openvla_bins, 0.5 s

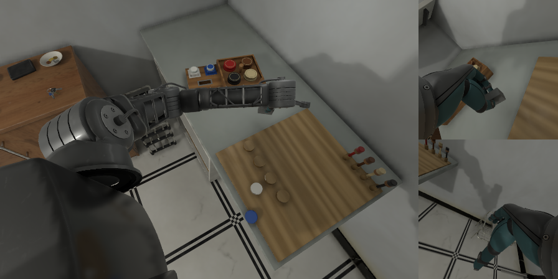R 342 646 322, 0 44 90, 95 -28 14, 96, tips 15 -12 123, 21 106 124, 4 106 125, -13 107 122. L 230 -131 739, 0 44 90, -13 89 -44, 15, tips 15 -29 124, 23 -59 125, 6 -60 125, -11 -43 55. Base. Head 72 64. Camera 1501, 0 -44 -90

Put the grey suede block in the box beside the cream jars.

128 128 128 128 128 128 255 128 128 128 128 128 128 128 128 128 128 128 128 64 62 160 128 112 93 1 128 128 128 128 128 128 128 128 128 128 128 128 128 128 128 128 128
